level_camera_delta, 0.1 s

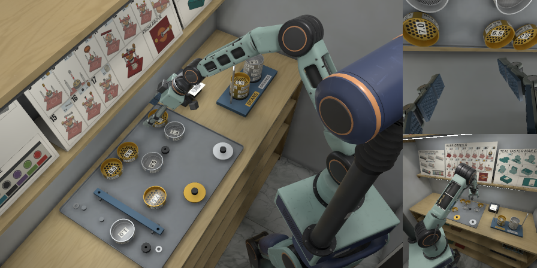R -182 1079 887, -59 80 9, -15 0 -99, 91. Base. Camera 1252, 0 81 59, 100 0 0

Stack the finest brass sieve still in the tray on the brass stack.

R462526472500482505500 B500500500
